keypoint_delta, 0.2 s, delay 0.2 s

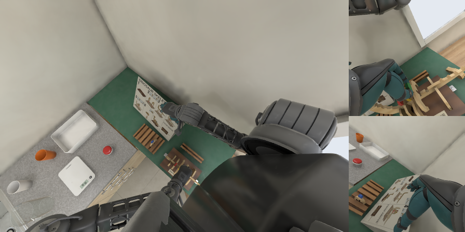R -24 640 206, 0 100 0, -77 0 64, 96, tips 15 -12 123, 21 106 124, 4 106 125, -13 107 122. L 57 761 -86, 1 100 1, -63 1 -77, 9, tips 15 -29 125, 16 -62 126, 7 -45 65, -10 -42 58. Base. Camera 976, 0 95 31, 100 0 0

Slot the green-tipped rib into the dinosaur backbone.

L500509502506500506494500492t501492498i501507498m500500500r500500500 B500500500
